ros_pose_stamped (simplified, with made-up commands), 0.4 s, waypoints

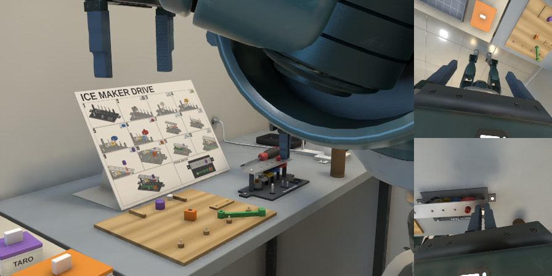R 401 -625 922, 0 0 -100, -2 -100 0, 8. L 346 65 1200, 0 0 -100, 0 -100 0, 110. Base. Camera -16 507 1226, 50 -84 -21, -86 -51 -1
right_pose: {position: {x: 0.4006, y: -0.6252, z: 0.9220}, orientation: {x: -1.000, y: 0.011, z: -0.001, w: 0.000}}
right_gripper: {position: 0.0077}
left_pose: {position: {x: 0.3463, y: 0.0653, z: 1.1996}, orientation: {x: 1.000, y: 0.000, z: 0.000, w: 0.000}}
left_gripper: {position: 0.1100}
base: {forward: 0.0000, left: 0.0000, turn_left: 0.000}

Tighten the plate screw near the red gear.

right_pose: {position: {x: 0.4011, y: -0.6247, z: 0.9225}, orientation: {x: -1.000, y: 0.011, z: -0.004, w: 0.003}}
right_gripper: {position: 0.0227}
left_pose: {position: {x: 0.3464, y: 0.0654, z: 1.1995}, orientation: {x: 1.000, y: 0.000, z: 0.000, w: 0.000}}
base: {forward: -0.0001, left: 0.0001, turn_left: 0.000}
